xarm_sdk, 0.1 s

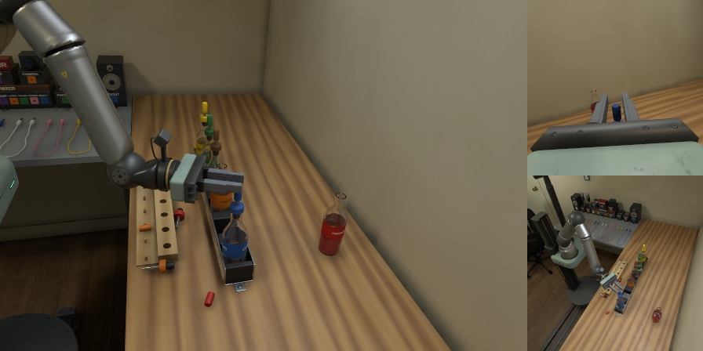R 666 -237 243, 94 -35 0, -35 -94 0, 25. Base. Camera 516 -839 655, 27 80 -53, 96 -27 9
arm.set_servo_cartesian([665.8, -236.8, 243.3, -88.8, -89.7, -111.6])
arm.set_gripper_position(193)
base.move(0.0, 0.0, 0.0)

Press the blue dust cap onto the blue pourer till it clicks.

arm.set_servo_cartesian([666.2, -237.1, 247.2, -82.9, -89.7, -117.6])
base.move(0.0, 0.2, 0.0)
